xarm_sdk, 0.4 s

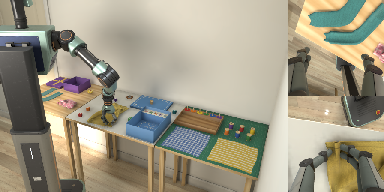R 161 -431 818, 0 0 -100, 32 95 0, 19, tips 0 -18 146, 12 18 146, -12 17 146. L 544 238 946, 0 0 -100, 0 -100 0, 126, tips 0 75 145, 12 -74 147, -12 -74 147. Base. Camera -1449 -622 1819, 90 -3 -44, -3 -100 0
right.set_servo_cartesian([161.4, -430.8, 817.6, 179.9, -0.1, 161.1])
right.set_gripper_position(126)
right.move_thumb(0.0, -18.3, 145.5)
right.move_index(11.5, 17.9, 146.0)
right.move_middle(-11.5, 17.1, 146.2)
left.set_servo_cartesian([544.3, 237.6, 946.0, -179.9, 0.1, 0.0])
left.set_gripper_position(850)
left.move_thumb(0.0, 75.1, 145.4)
left.move_index(11.5, -74.1, 146.5)
left.move_middle(-11.5, -74.1, 146.5)
base.move(0.0, 0.0, 0.0)

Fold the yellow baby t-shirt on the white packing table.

right.set_servo_cartesian([163.5, -425.2, 815.4, 179.9, -0.2, 161.1])
right.set_gripper_position(31)
right.move_thumb(0.0, -10.4, 145.5)
right.move_index(11.5, 10.9, 146.3)
right.move_middle(-11.5, 9.7, 146.4)
left.set_servo_cartesian([544.2, 237.3, 946.2, -179.9, 0.1, 0.0])
base.move(0.0, -0.1, 0.0)
